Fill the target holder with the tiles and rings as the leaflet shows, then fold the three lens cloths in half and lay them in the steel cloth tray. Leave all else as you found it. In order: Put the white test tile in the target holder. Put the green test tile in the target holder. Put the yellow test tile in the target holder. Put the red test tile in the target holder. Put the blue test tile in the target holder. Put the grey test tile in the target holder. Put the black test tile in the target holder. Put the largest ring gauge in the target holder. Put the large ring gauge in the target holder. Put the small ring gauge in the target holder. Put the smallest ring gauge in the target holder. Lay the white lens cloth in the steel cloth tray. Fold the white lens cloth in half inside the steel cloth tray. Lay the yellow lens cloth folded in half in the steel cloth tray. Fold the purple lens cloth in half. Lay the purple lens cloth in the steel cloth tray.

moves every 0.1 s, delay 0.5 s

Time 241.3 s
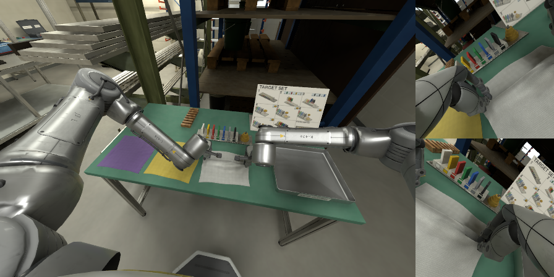C544 R548643355500600501518500598000t517540633i523553635m506556632r489547560e619557303 L497643364500600500482500402000t520442628i527437635m505458629r489453560e419543342 E510544

R500495499t502523490 Lt500489494
Rt502524490 L500498499t500489494
Rt502524490 Lt500489494
Rt502523490 Lt500489494
Rt502523490 Lt500489494
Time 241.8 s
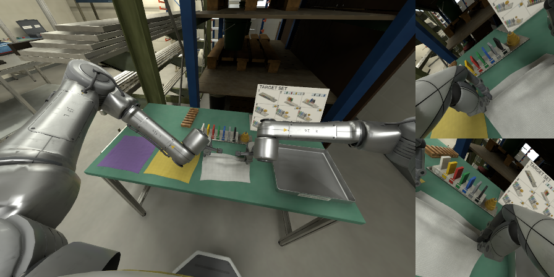C544 R548637355500600501518500598000t517540633i523553635m506556632r489547560e620553302 L497637365500600500482500402000t520442628i527437635m505458629r489453560e418538342 E510544

Rt502523490 Lt500489494
Rt502524490 Lt500489494
R499499499t502524490 Lt500489494
Rt502523490 Lt500489494
Rt502523490 Lt500489494
Rt502523490 Lt500489494
Rt502524490 Lt500489494
Rt502524490 Lt500489494
R500498499t502523490 L500497499t500489494
R500495499t502523490 L500495499t500489494
R499491499t502523490 L499491499t500489494
R499487499t502524490 L499487499t500489494e501488499
R500484499t502524490 L500484499t500489494
R500483498t502523490 L500482499t500489494
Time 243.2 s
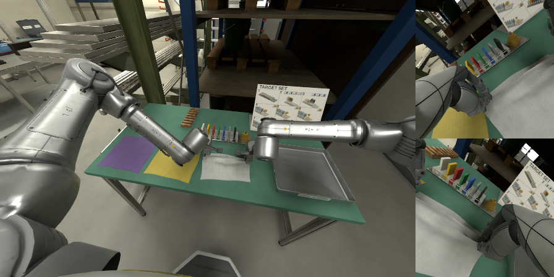C544 R548637355500600500518500598000t517540633i523553635m506556632r489547560e620553302 L498637364500600500482500402000t520442628i527437635m505458629r489453560e418538342 E510544

R500482498t502523490 L500482499t500489494
R500481500t502523490 L500481499t500489494
R500481500t502524490 L500481499t500489494
R499481499t502524490 L499481500t500489494e500484496
R499482498t502523490 L500481499t500489494
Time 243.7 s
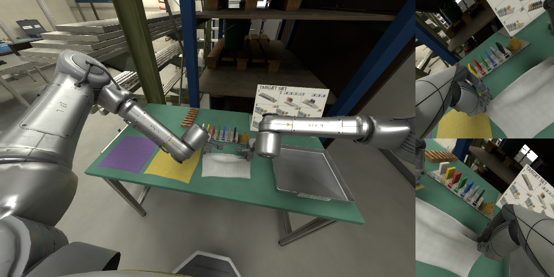C544 R548631355500600500518500598000t517540633i523553635m506556632r489547560e621549302 L497631365500600500482500402000t520442628i527437635m505458629r489453560e417533341 E510544

R500482499t502523490 L500482499t500489494
R500482499t502523490 L500483499t500489494
R500484499t502523490m500496498 L500484499t500489494
R500487499t502523490 L500487499t500489494
R499490499t502524490 L500489499t500489494
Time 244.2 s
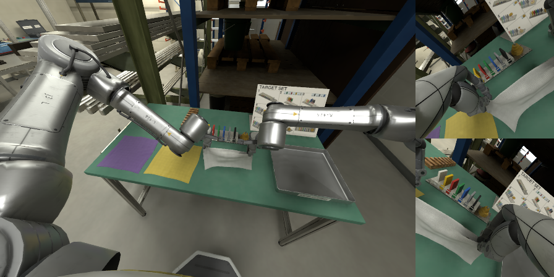C544 R548621355500600501518500598000t517540633i523553635m506556632r489547560e622543301 L497620365500600500482500402000t520442628i527437635m505458629r489453560e416524339 E510544

R499493499t502524490 L499493499t500489494
R500495499t502523490 L499496499t500489494
Rt502523490 L500497499t500489494
Rt502523490 L500498499t500489494
Rt502524490 Lt500489494
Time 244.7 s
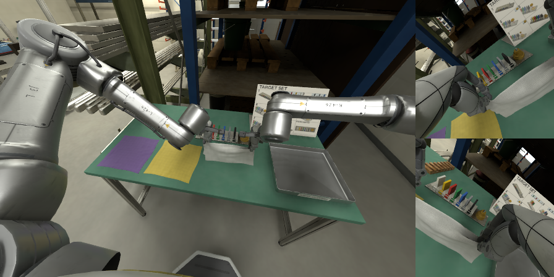C544 R548613355500600501518499598000t517540633i523553635m506556632r489547560e622539300 L498613365500600500482500402000t520442628i527437635m505458629r489453560e414520337 E510544

Rt502524490 Lt500489494
Rt502523490 Lt500489494
Rt502523490 Lt500489494
Rt502523490 Lt500489494
Rt502524490 Lt500489494
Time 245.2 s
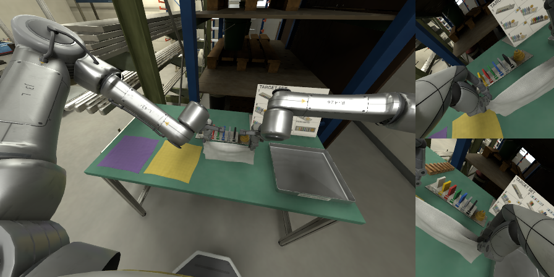C544 R548612355500600500518500598000t517540633i523553635m506556632r489547560e622537300 L497612365500600500482500402000t520442628i527437635m505458629r489453560e414518336 E510544

Rt502524490 Lt500489494
Rt502523490 Lt500489494
R499498498t502523490 L500498498t500489494
R499497496t502523490 L499497496t500489494
R499494493t502524490 L498494493t500489494
R498492490t502524490 L498492490t500489494e500494498
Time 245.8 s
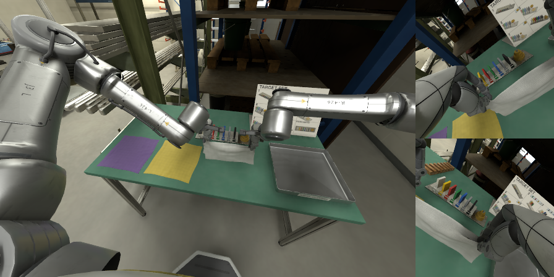C544 R548612355500600500518500598000t517540633i523553635m506556632r489547560e622537300 L497612365500600500482500402000t520442628i527437635m505458629r489453560e414518336 E510544

R498490489t502523490 L498491488t500489494e501491497
R498490489t502523490 L498491488t500489494
R498492490t502523490 L498492490t500489494
R499494492499500499500t502523490 L499493492t500489494
R499495494t502523490 L499495494t500489494
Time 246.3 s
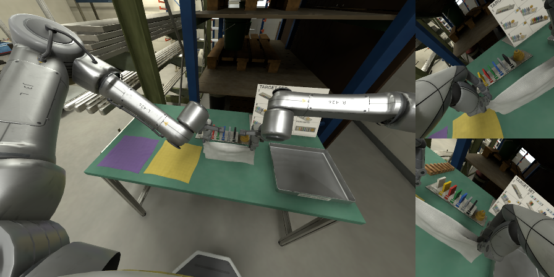C544 R548611353500600501518500598000t517540633i523553635m506556632r489547560e623536299 L497610363500600500482500402000t520442628i527437635m505458629r489453560e413517336 E510544

Rt502523490 L499497496t500489494
R499498498t502523490 Lt500489494
Rt502523490 Lt500489494
Rt502523490 Lt500489494
Rt502523490 Lt500489494
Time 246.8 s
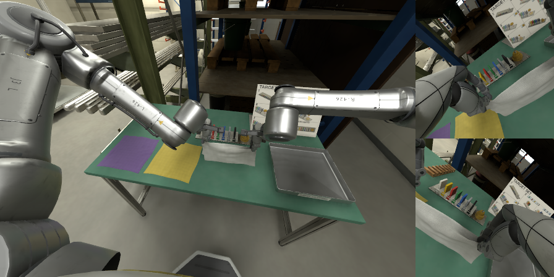C544 R547607349500600500518500598000t517540633i523553635m506556632r489547560e623534299 L496607358500600500482500402000t520442628i527437635m505458629r489453560e413514334 E510544

Rt502523490 Lt500489494
Rt502523490 Lt500489494 B500497500
Rt502523490 Lt500489494 B500490500
Rt502523490 Lt500489494 B500481500
Rt502523490 Lt500489494 B500471499
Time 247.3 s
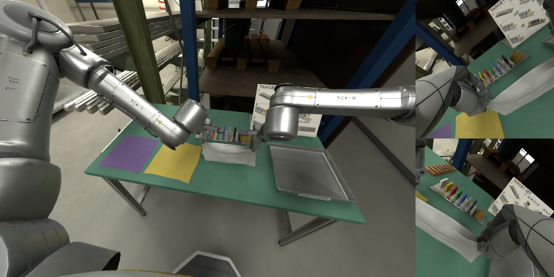C544 R547606348500600500518500598000t517540633i523553635m506556632r489547560e623533299 L496606358500600500482500402000t520442628i527437635m505458629r489453560e412513334 E510544

Rt502523490 Lt500489494 B500462499
Rt502523490 Lt500489494 B500453499
Rt502523490 Lt500489494 B500446499
Rt502523490 Lt500489494 B500441499
Rt502523490 Lt500489494 B500436499
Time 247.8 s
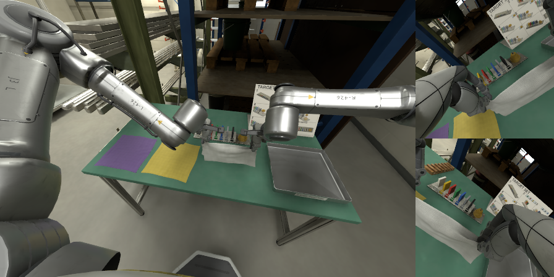C544 R547606348501600500518500598000t517540633i523553635m506556632r489547560e623533299 L497606357500600500482500402000t520442628i527437635m505458629r489453560e412513334 E510544

Rt502523490 Lt500489494 B500433499
Rt502523490 Lt500489494 B500431498
Rt502523490 Lt500489494 B500430498
Rt502523490 Lt500489494 B500433499
Rt502523490 Lt500489494 B500435499
